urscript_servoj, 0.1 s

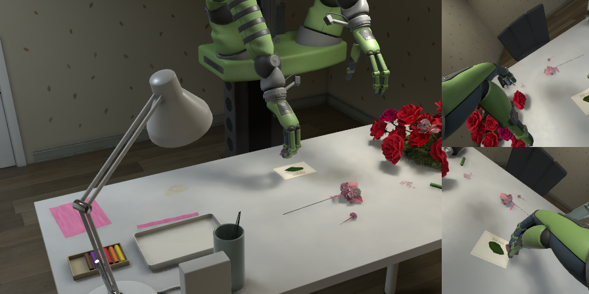R joints 9 41 -3 109 64 -11 -82, 649 -311 69, -10 0 -99, 99 -3 -10, 2, tips 15 33 146, 23 50 143, 6 50 143. L joints -50 49 -27 93 -41 24 64, 668 -74 240, 0 0 -100, -100 0 0, 118, tips 15 27 141, 23 -110 144, 6 -110 144. Torso joints 475. Camera 1891 -1035 776, -83 35 -43, 40 91 -4
servoj([0.1622, 0.7195, -0.0506, 1.8938, 1.1196, -0.1944, -1.4247]) # right
rq_move(250) # right
set_thumb([0.015, 0.033, 0.146]) # right
set_index([0.023, 0.050, 0.143]) # right
set_middle([0.006, 0.050, 0.143]) # right
servoj([-0.8763, 0.8605, -0.4641, 1.6237, -0.7102, 0.4193, 1.1239]) # left
rq_move(0) # left
set_thumb([0.015, 0.027, 0.141]) # left
set_index([0.023, -0.110, 0.144]) # left
set_middle([0.006, -0.110, 0.144]) # left
set_torso([0.475])

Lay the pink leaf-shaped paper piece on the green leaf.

servoj([0.1897, 0.7638, 0.0292, 1.8910, 1.1317, -0.3284, -1.3287]) # right
rq_move(255) # right
set_thumb([0.016, 0.037, 0.146]) # right
set_index([0.022, 0.049, 0.142]) # right
set_middle([0.006, 0.048, 0.143]) # right
